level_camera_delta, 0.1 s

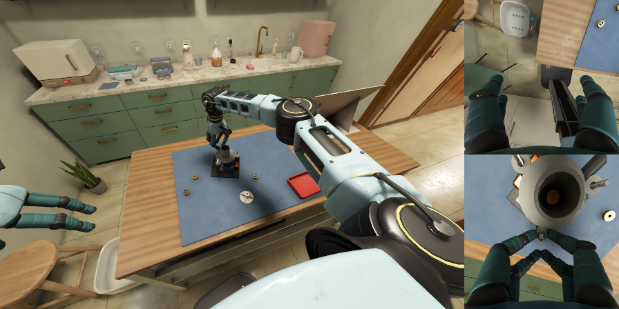R -65 485 526, 0 100 0, -74 0 -67, 13, tips 19 -14 130, 19 15 130, -19 5 131, -19 -7 131. L -329 292 81, 0 100 0, 88 0 47, 112, tips 19 66 131, 19 -66 131, -19 -66 131, -19 66 131. Base. Head -28 47. Camera 587, 0 73 69, 100 0 0

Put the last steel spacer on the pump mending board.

R500500500500500500487t500502500i500497499m500494498r500506498 L500500500 B500500500 E501500
